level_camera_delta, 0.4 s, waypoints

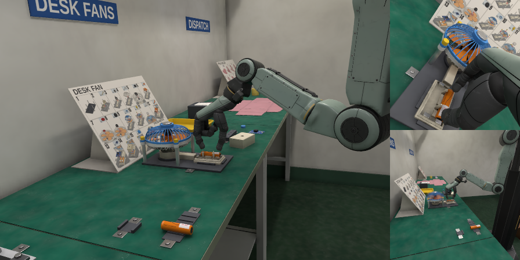R 33 296 940, -2 100 0, -92 -2 39, 22, tips 20 27 149, 20 85 150, 8 52 90, -13 48 80. Base. Camera 1156, -1 25 97, 100 6 0

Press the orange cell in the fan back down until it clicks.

R500518501500500500499t500500500i500500500m500500501r500500500 B500500500
